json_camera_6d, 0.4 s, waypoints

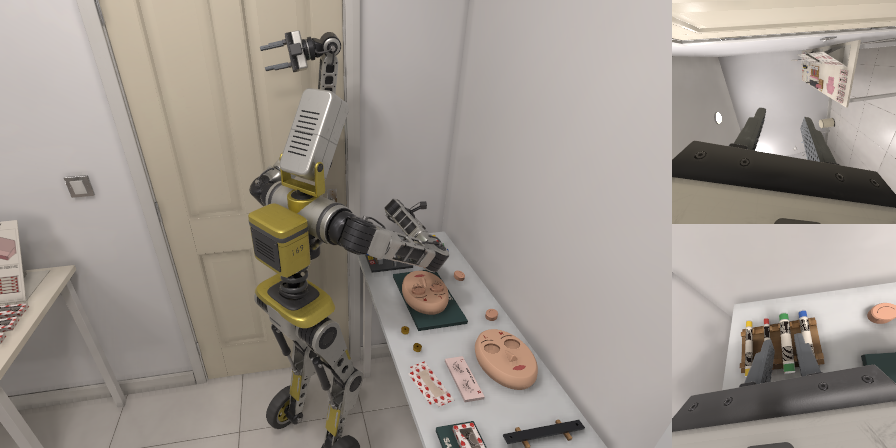R 367 42 1617, 69 48 53, 29 49 -82, 30. L -220 -523 1252, -97 23 -5, 22 95 23, 50. Base. Camera 960, -3 -86 -51
{"right": {"position": [0.367, 0.042, 1.617], "rotation": [0.659, -0.725, -0.202, 0.289, 0.492, -0.822], "gripper": 0.030}, "left": {"position": [-0.220, -0.523, 1.252], "rotation": [-0.105, -0.215, 0.971, 0.216, 0.948, 0.233], "gripper": 0.050}, "base": [0.000, 0.000, 0.000]}

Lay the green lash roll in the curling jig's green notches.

{"right": {"position": [0.366, 0.070, 1.640], "rotation": [0.685, -0.693, -0.223, 0.216, 0.486, -0.847], "gripper": 0.030}, "left": {"position": [-0.220, -0.523, 1.252], "rotation": [-0.105, -0.215, 0.971, 0.216, 0.948, 0.234], "gripper": 0.051}, "base": [0.000, 0.000, 0.000]}
